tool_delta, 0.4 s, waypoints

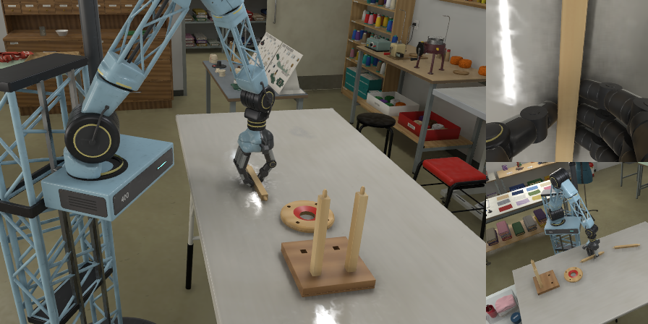R 58 708 1372, 0 100 0, -97 0 -25, 16, tips 0 -21 175, 30 19 178, 0 19 178, -30 19 178. Camera 1683, 1 43 90, 100 -3 0

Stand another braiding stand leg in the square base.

R537495449500512499485t500521492i500490496m500488496r500489496
